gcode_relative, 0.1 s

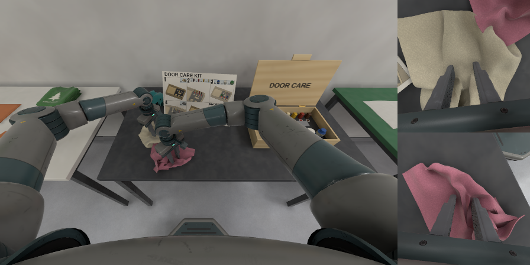R 477 126 18, 0 -1 -100, -74 67 0, 30. L 656 257 14, 0 0 -100, -91 42 0, 36. Base. Head 0 52. Camera 129 1 682, 61 0 -79, 0 -100 0

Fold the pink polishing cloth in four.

T1 G91 G1 X0.2 Y-0.8 Z8.4
